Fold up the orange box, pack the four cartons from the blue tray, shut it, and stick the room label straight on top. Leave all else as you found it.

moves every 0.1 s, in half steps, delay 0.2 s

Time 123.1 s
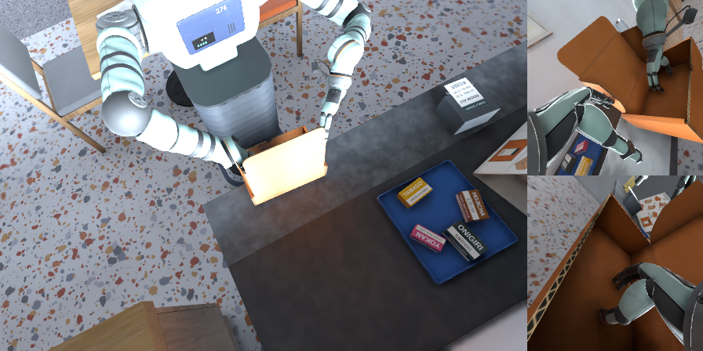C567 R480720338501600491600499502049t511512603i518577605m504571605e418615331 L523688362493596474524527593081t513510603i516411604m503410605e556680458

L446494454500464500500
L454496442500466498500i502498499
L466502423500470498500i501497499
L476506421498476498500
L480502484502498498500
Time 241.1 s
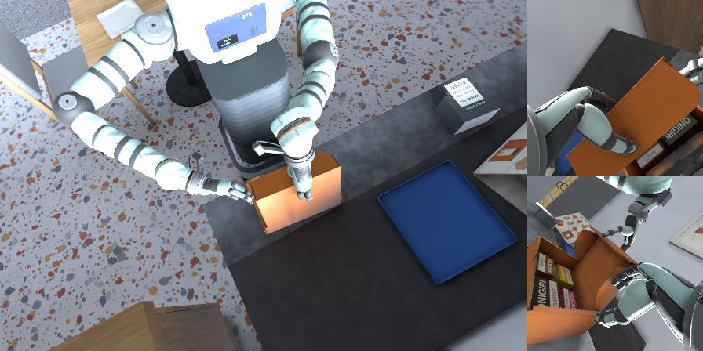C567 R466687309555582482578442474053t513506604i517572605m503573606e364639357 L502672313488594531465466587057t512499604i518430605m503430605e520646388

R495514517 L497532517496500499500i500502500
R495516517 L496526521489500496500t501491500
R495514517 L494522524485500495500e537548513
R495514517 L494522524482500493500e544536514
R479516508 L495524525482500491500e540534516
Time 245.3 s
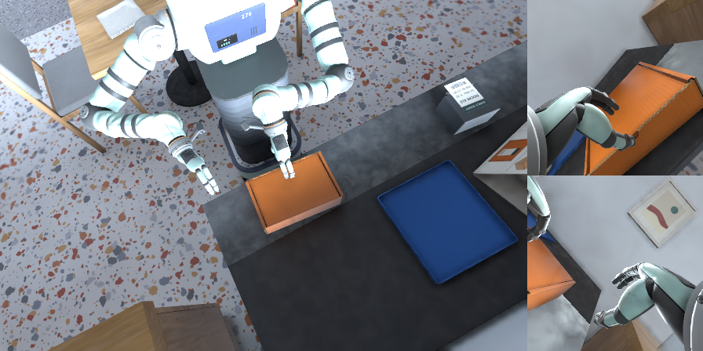C567 R446681316533579448548439438060t513503605i518576606m503576606e350674374 L494696335506598484464517592047t513491605i518431605m504431605e538686404

R524504485511476524500i500503499 L582438522489500494500t500496500i500503500m500502500e559484521
R522510486513476524500 L586440522489500494500t500497499i500504500m500501500e562480526
R522510486513476524500 L587440519489498496500t500488497i499508498m500504499e563478530
R520510486511476524500 L587440519489498496500t500499500i499500500m500501500
R520512486511476524500 L587440519489500494500i500498500
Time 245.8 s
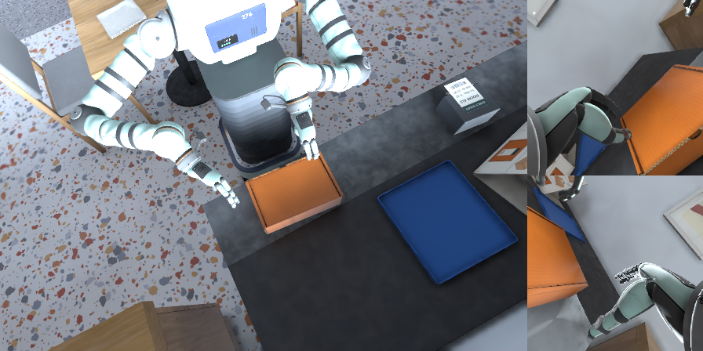C567 R455681309522591464574460446081t513490603i518588605m503589606e358659362 L513678339510596475465527590028t513482605i518441605m504441605e552682408

R522512487511476524500 L585442520489500494500
R522512487511478524500 L586442522489500494500
R522512486511478524500 L588440521489500494500m500499500
R522514486511476524500 L587440519489500496500
R522514487511476524500 L585440520487498496500
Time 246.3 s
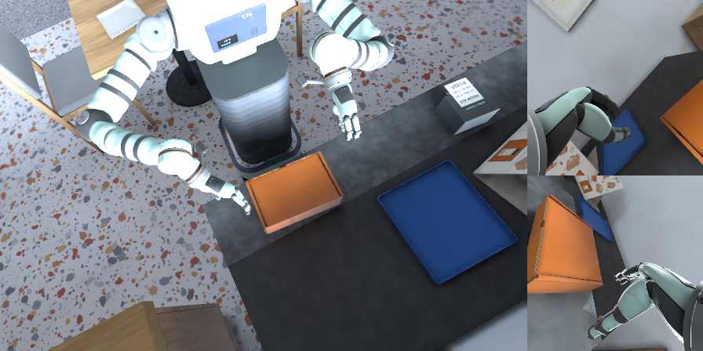C567 R460686304507597478591485462081t513489603i517586605m503589606e369654354 L537662343514592464466538586026t513480605i518441605m504442605e568675419

R522514487511478524500 L584442520487498495500
R522514486511478524500 L584448524489500494500
R520512488511478522500 L583454526489500494500
R511504496505486515500 L578468535487500495500
L572486545487500496500
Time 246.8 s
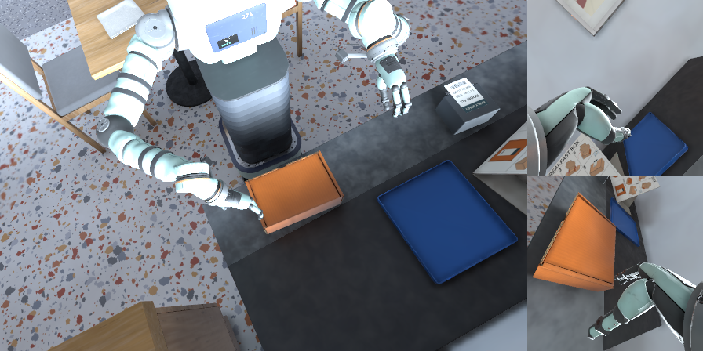C567 R465691300488599489598510483081t513489603i518586605m503589606e387653347 L561647348518587454468549581027t513480605i518441605m504441605e579669432

R498496502 L564506555489498496500
L559522562489498494500e502550579
L558536568489500494500e489564586
L557546572489500496500
L556550575489498496500
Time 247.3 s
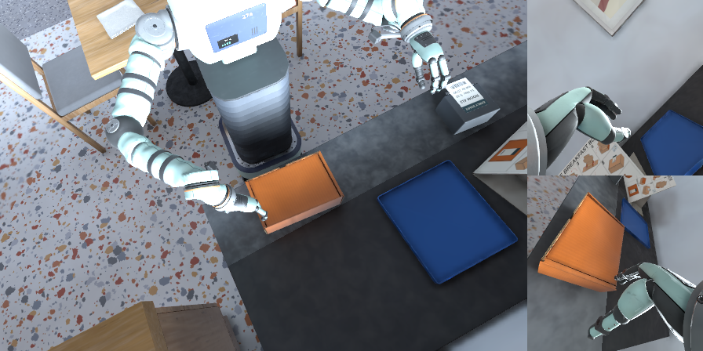C567 R467692299482598490598517490081t513489603i518586605m503589606e392652345 L581645360521581445471559575027t513480605i518441605m504441605e584675452

L554552575489498496500
L554552575489500494500
L554552575489500494500e447556574
L554552575489498496500e446548568
L556552575489500496500e448534565
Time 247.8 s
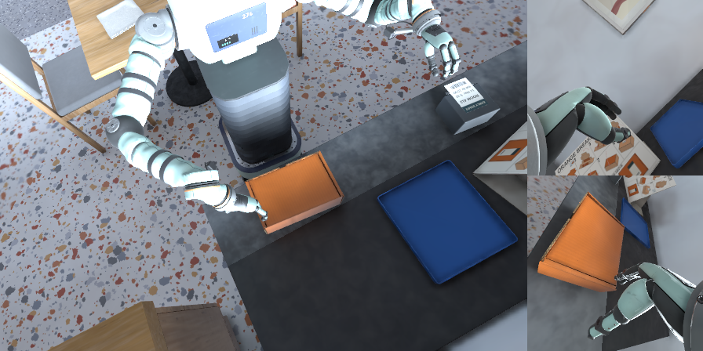C567 R467692299482598490598517490081t513489603i518586605m503589606e392652345 L597659380525573436474569568027t513480605i518441605m504441605e575692478

L555552573489500496500
L554552575489498496500
L554552577489498496500e460512547
L556550577489500496500e462518526
L556550575489500494500e466526505
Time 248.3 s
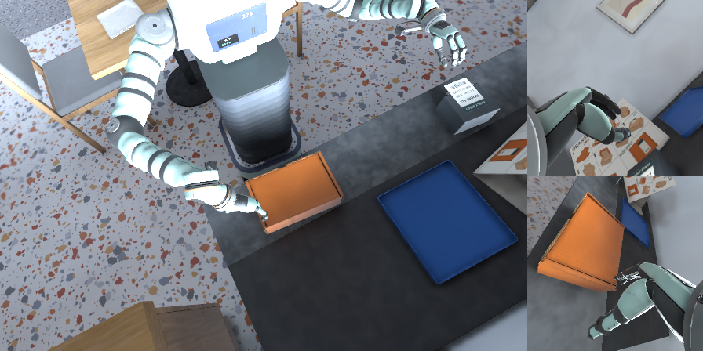C567 R467692299482598490598517490081t513489603i517586605m503589606e392652345 L613673400528564428477577560027t513480605i518441605m504441605e561700497

L551546569489500494500e471528489
L529526541e485518487
L507506513e496504493
Le502500498
hold
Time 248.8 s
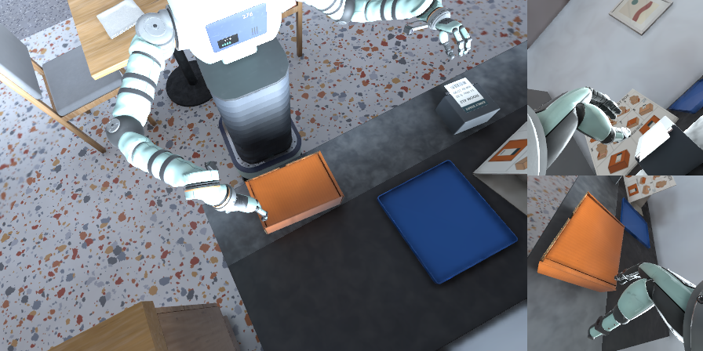C567 R467692299482598490598517489081t513489603i517586605m503589606e392652345 L627685417530556422480583552027t513480605i518441605m504441605e553706499

hold
hold
L498494498
R496496501
hold
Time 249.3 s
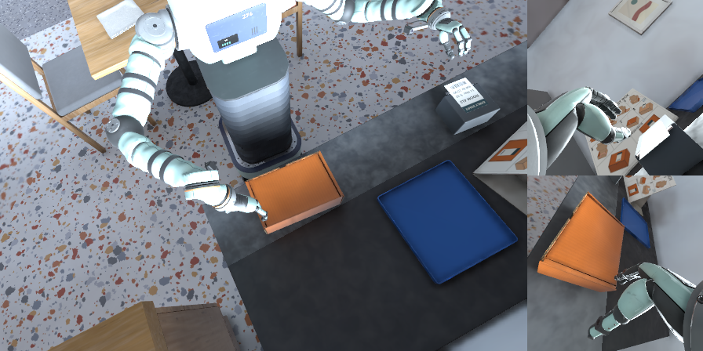C567 R467692299482598490598517490081t513489603i518586605m503589606e392652345 L627685418530556423480583552027t513480605i518441605m504441605e553706500

hold
hold
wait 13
L502540491
L506580480
L510578469
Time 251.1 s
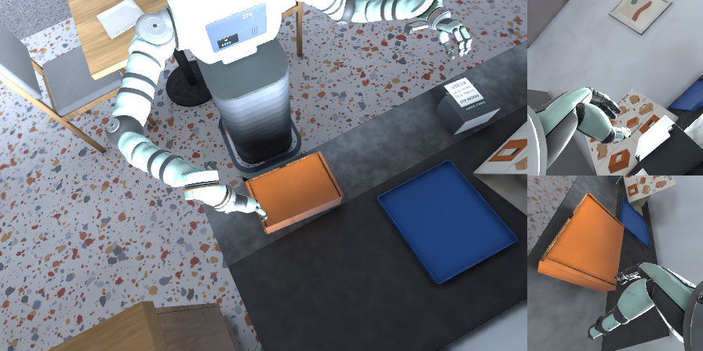C567 R467692299482598490598517490081t513489603i518586605m503589606e392652345 L627686417530556423480583552027t513480605i518441605m504441605e553705499

L515558460
L515534460
L511514465
L506502480
hold
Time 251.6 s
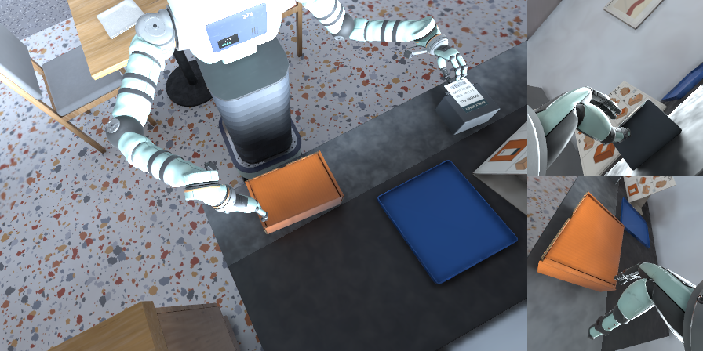C567 R467692299482598490598517490081t513489603i518586605m503589606e392652345 L631703407530556423480583552027t513480605i518441605m504441605e551712486

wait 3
R498498502
hold
Lt500495500i500503500m500503500
Lt500494500i500505500m500505500
Lt500494500
Lt500494500i500505500m500505500
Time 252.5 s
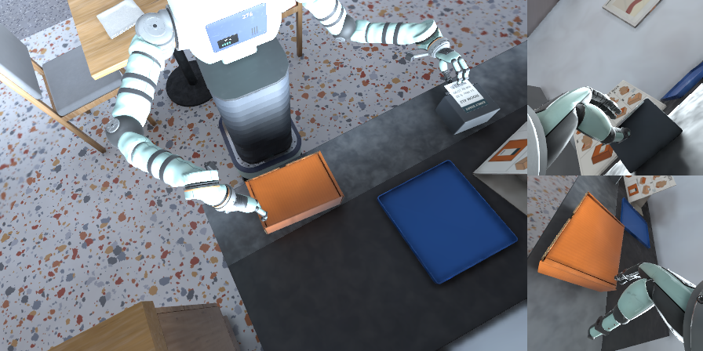C567 R467692299482598490598517490081t513489603i517586605m503589606e392652345 L631704406530556423480583552026t513480605i518442605m504441605e552712484

Lt500495500i500505500m500505500
Lt500495500i500505500m500505500
Lt500495500i500505500m500505500
Lt500494500i500505500m500505500
Lt499494500i500505500m500505500
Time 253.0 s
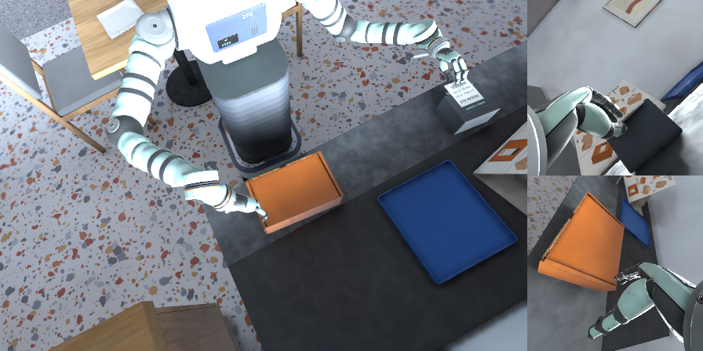C567 R467692299482598490598517489081t513489603i518586605m503589606e392652345 L631704406530556423480583552009t513471605i518449605m504449605e552712484

Lt499495500i500505500m500505500
Lt500497498i500502499m500501499
Lt502485493i499508496m500504497
Lt503474487i499515492m500508495
Lt504470484i498519490m500511494
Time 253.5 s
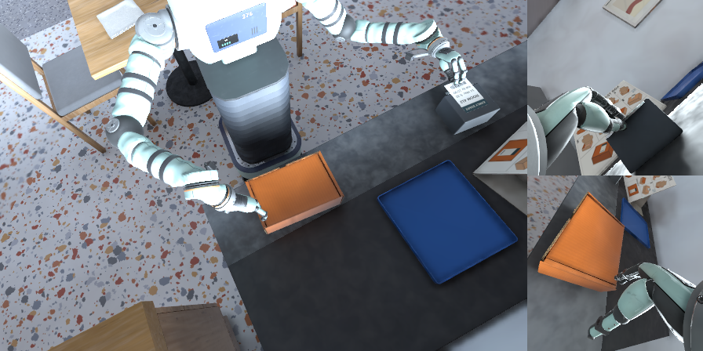C567 R467692299482598490598517489081t513489603i518586605m503589606e392652345 L631703406530556423480583552001t513467606i518454606m504453606e552712484

L498494500t504473485
L500478500m501512494
L502458498
L502440498t504475486
L500428498
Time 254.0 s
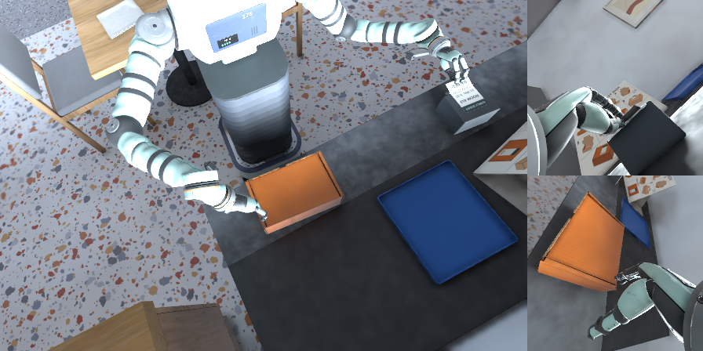C567 R467692299482598490598517489081t513489603i517586605m503589606e392653345 L632701405530556423480583552000t513462603i519455605m502454605e553711485

L498416498
L496412493
L486422482
L468440472t503476487i497519490
L442466453e503498495
